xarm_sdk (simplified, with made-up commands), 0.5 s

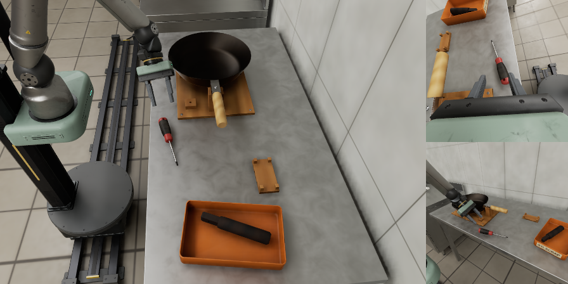R 437 -93 104, 14 -66 -74, -98 1 -20, 50. Base. Camera 519 -885 801, 7 65 -76, 99 -10 0
arm.set_servo_cartesian([437.2, -93.0, 103.7, -165.0, -39.8, -100.4])
arm.set_gripper_position(387)
base.move(0.0, 0.0, 0.0)

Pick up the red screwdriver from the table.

arm.set_servo_cartesian([427.6, -100.1, 84.5, -180.0, -45.1, -77.5])
base.move(0.0, -0.1, 0.0)
